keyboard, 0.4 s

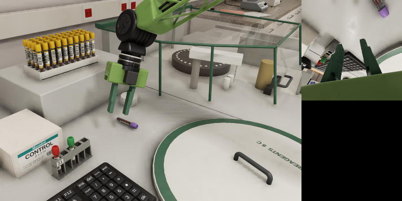R -78 398 655, -19 92 -33, 88 31 35, 36. Camera 479, 2 47 88, 100 -4 0

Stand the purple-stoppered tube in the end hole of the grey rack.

> d22 f13 w28 i13 q10 j2
